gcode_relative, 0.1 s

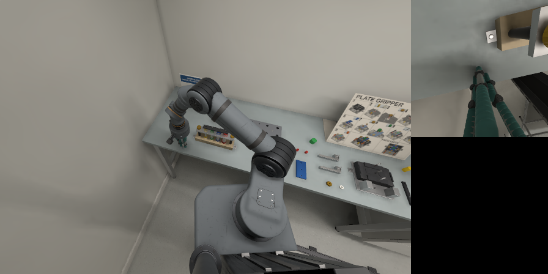R 477 277 16, 0 0 -100, 17 -99 0, 15. Camera 9 166 823, 54 -2 -84, -5 -100 0

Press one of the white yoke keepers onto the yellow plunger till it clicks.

G91 G1 X0.0 Y0.0 Z0.0 A0.0 B0.0 C0.0 S8.9
